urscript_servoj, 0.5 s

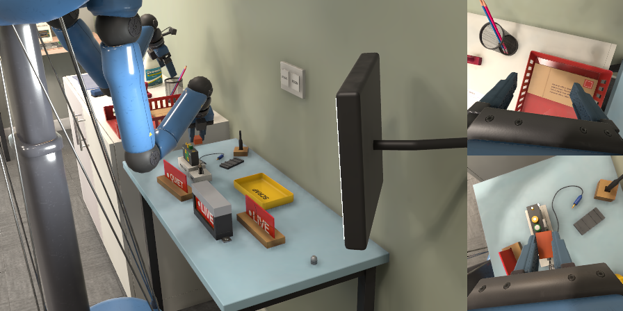R joints -23 -1 119 21 -98 137, 411 15 143, 14 45 -88, 95 -30 0, 26. L joints 31 31 97 3 -103 142, 586 509 260, 39 17 -90, -9 -97 -22, 94. Torso joints 725. Base. Camera -508 -1575 824, 51 77 -38, 82 -57 -5
servoj([-0.4084, -0.0245, 2.0745, 0.3707, -1.7053, 2.3995]) # right
rq_move(184) # right
servoj([0.5471, 0.5335, 1.6990, 0.0581, -1.7917, 2.4864]) # left
rq_move(0) # left
set_torso([0.725])
set_base([0.000, 0.000, 0.0000])

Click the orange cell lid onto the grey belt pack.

servoj([-0.5035, 0.0155, 1.9704, 0.3953, -1.6221, 2.3643]) # right
rq_move(254) # right
servoj([0.5473, 0.5332, 1.6998, 0.0589, -1.7921, 2.4864]) # left
set_base([0.000, 0.000, 0.0001])
